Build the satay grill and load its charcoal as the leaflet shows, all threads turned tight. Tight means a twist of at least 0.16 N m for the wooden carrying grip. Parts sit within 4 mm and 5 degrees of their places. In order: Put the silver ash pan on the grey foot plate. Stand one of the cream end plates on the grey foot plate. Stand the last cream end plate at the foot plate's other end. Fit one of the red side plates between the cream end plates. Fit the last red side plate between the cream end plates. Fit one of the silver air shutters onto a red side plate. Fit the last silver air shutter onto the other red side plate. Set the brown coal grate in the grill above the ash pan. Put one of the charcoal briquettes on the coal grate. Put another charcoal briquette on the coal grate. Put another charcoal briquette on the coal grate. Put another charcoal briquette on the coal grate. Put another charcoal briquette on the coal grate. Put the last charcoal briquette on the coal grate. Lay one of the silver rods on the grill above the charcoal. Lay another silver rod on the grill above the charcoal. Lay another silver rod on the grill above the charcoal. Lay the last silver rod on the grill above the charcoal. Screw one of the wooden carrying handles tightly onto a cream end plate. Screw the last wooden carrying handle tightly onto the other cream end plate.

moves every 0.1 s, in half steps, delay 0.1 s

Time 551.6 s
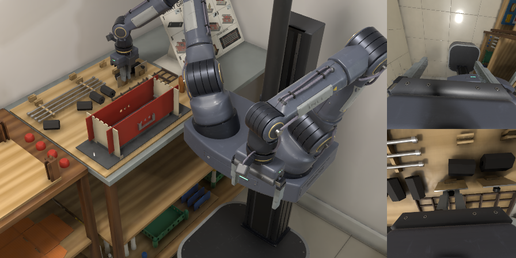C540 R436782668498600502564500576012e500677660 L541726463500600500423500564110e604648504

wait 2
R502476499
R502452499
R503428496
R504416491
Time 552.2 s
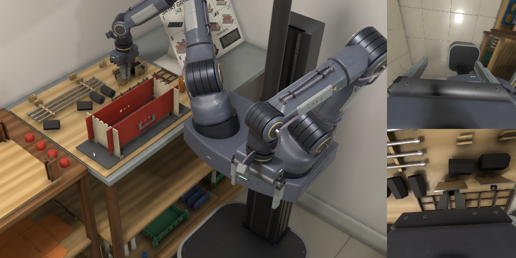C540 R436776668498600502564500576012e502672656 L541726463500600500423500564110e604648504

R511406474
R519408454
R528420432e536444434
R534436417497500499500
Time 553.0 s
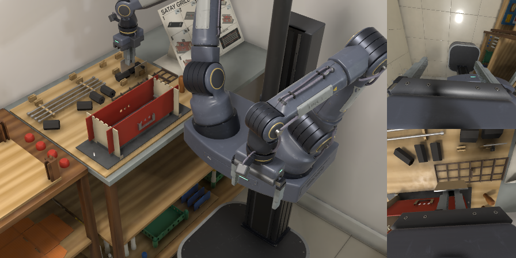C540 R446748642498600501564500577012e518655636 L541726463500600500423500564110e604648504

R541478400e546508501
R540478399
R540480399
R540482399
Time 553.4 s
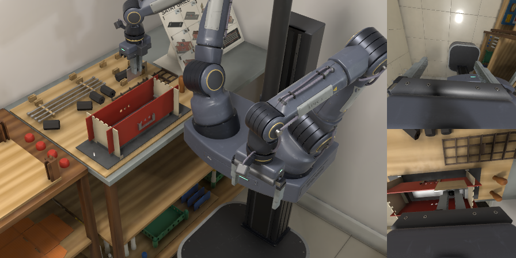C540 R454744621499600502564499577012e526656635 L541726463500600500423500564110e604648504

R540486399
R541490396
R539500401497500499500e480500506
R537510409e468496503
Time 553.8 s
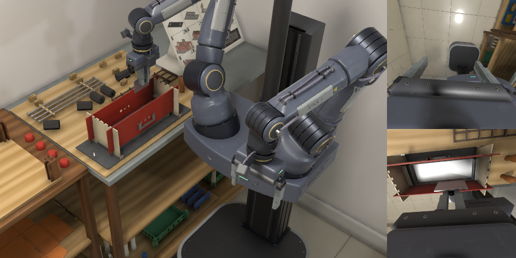C540 R463741599499600502564499577012e526656636 L541726463500600500423500564110e604648504

R526524433
R517538458
R504554482
R495560498
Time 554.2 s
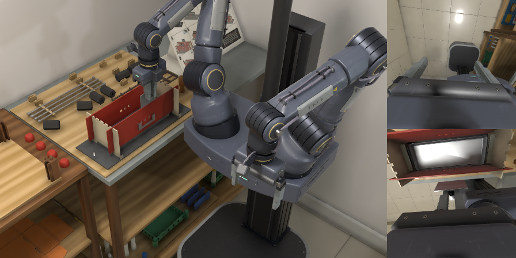C540 R468749587500600501564500577012e518653633 L541726463500600500423500564110e604648504

R488554508
R488540511
R493522508
hold
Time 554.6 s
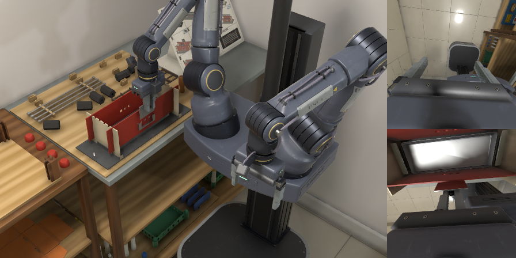C540 R465758588500600500564500577012e512650627 L541726463500600500423500564110e604648504

R501498502
hold
R501500502
R499510503
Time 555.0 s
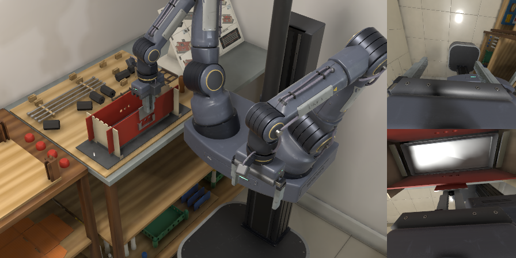C540 R465759588499600500564500577012e512650627 L541726463500600500423500564110e604648504

R497520504
R499528503
R501530502
R500528500
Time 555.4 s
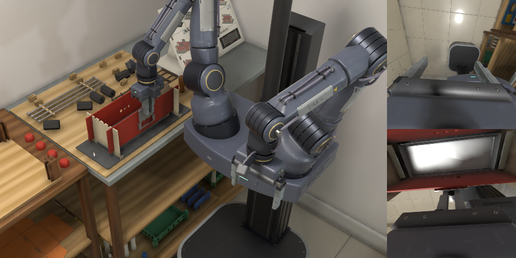C540 R465763589499600500564500577013e506649623 L541726463500600500423500564110e604648504

R500524500
R501516502
hold
hold
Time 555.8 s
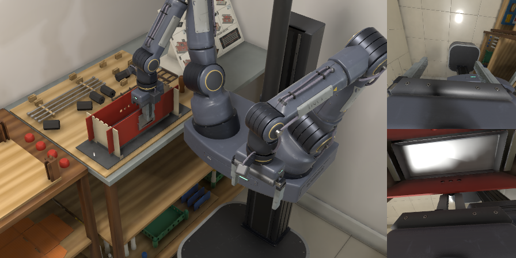C540 R465768589499600501564500577012e502648620 L541726463500600500423500564110e604648504

hold
R500498500500500500513
hold
hold
hold
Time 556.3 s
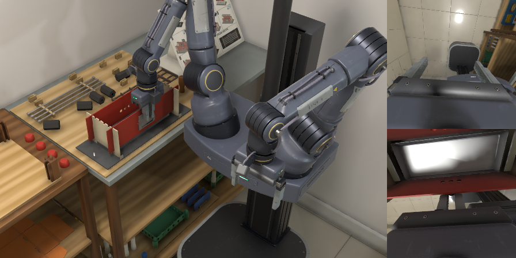C540 R465768589499600501564500577012e502648620 L541726463500600500423500564110e604648504

hold
hold
hold
hold
R505476497
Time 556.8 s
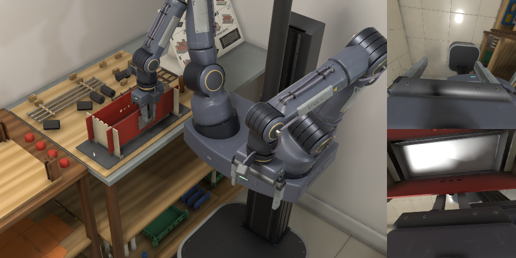C540 R465768589499600501564500577025e502648620 L541726463500600500423500564110e604648504

R507452496
R506436499
R504432503
R499438521
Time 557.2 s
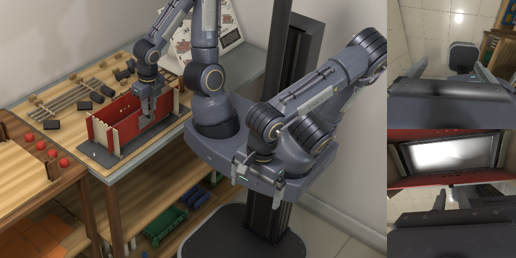C540 R466756588499600500564500577025e514651629 L541726463500600500423500564110e604648504

R494450541500500500504
R492468572e558522529
R488482596e554522522
R486496608
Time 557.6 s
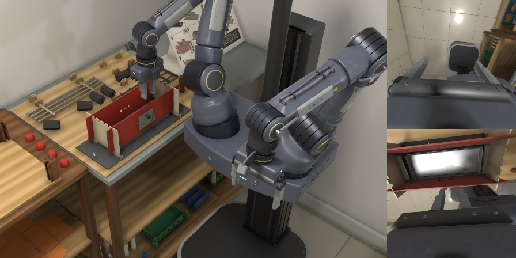C540 R464748602499600500564501577029e526655635 L541726463500600500423500564110e604648504

R484506614
R484512614
R485516616
R484520614e488502508
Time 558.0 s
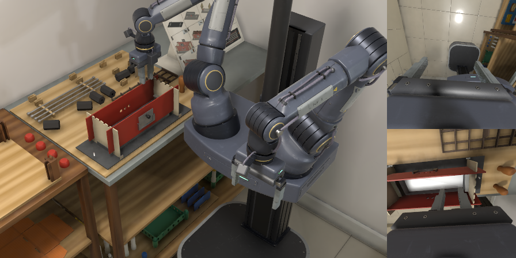C540 R460750625499600500564501577029e530656635 L541726463500600500423500564110e604648504

R484522614e479504515
R483524612e472506519
R484524614e468510525
R484526614e468518534
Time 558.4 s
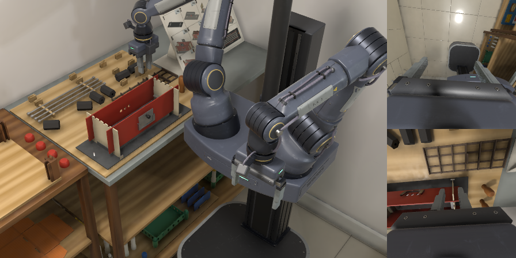C540 R457755649500600500564501576029e525658640 L541726463500600500423500564110e604648504

R483528612e471526544
R483532612
R483534607
R484540605
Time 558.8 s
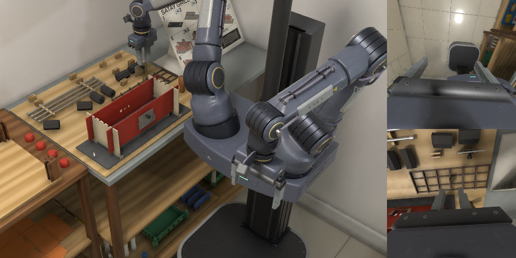C540 R454762671499600500564501577029e520666651 L541726463500600500423500564110e604648504

R487544597
R490542568503498501500
R494538541
R497520515
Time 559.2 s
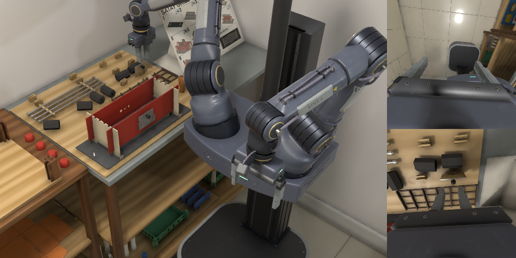C540 R452771686500600500564500577029e516676660 L541726463500600500423500564110e604648504

R498506505
hold
hold
R502522499
R502542499501502502500
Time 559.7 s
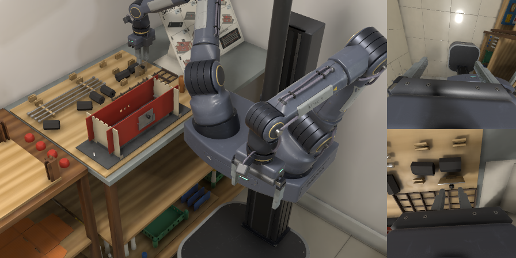C540 R452772687499600501564500577029e516677661 L541726463500600500423500564110e604648504

R502548499
R500538500501500502500
R502522499
R502506499
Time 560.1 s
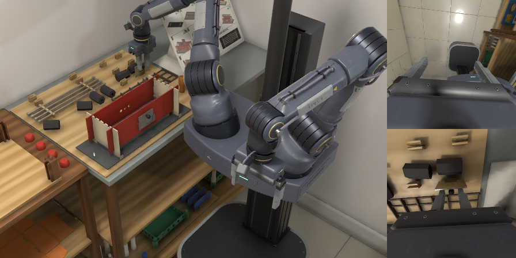C540 R452782687498600501564500577029e515681664 L541726463500600500423500564110e604648504

hold
R500498500501500502470
hold
hold
